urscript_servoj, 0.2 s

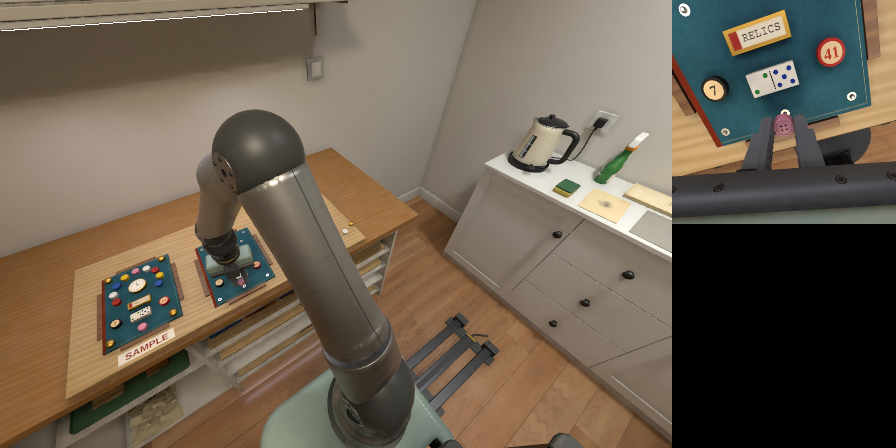R joints -8 29 9 115 -8 36 35, 483 123 58, 0 0 -100, -21 -98 0, 20. Torso joints 487. Base. Camera 0 105 700, 58 -39 -72, -56 -83 0
servoj([-0.1438, 0.5115, 0.1557, 2.0100, -0.1361, 0.6272, 0.6027])
rq_move(210)
set_torso([0.487])
set_base([0.000, 0.000, 0.0000])

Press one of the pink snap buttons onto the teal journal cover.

servoj([-0.1395, 0.5415, 0.1539, 2.0106, -0.1351, 0.6020, 0.5964])
rq_move(255)
